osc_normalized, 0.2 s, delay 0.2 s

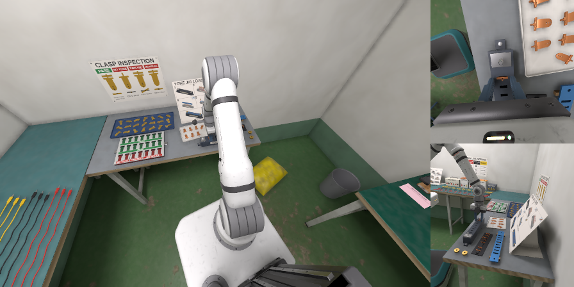R 579 -132 58, 0 0 -100, 98 -22 0, 35. Camera -8 116 766, 57 -28 -77, -44 -90 0

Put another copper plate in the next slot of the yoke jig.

[0.054, 0.026, 0.126, -0.033, 0.000, 0.229, 0.37]
